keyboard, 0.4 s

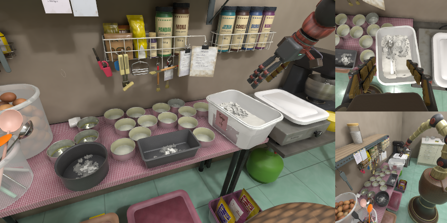R 375 259 640, -22 88 41, 89 1 46, 85. Camera 1302, 1 54 84, 100 -2 0

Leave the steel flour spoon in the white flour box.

> r8 s2
